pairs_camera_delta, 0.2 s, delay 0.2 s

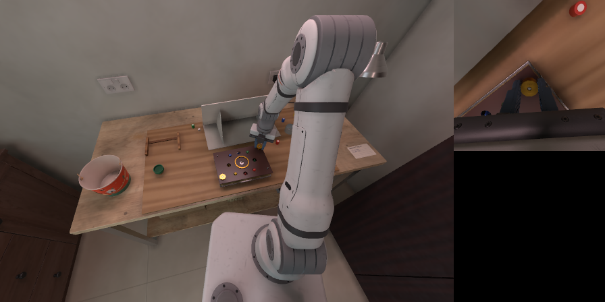R 163 -25 820, 0 58 82, 93 29 -21, 25. Base. Head 5 54. Camera 1543, 0 -59 -81

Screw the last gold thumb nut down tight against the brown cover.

position x=+0 y=+3 z=+0 rotation rx=-0.1 ry=+32.3 rz=+45.0 grip=-25 | base forward=+0 left=+0 turn_left=+0.0 | head pan=-0.1 tilt=+0.0
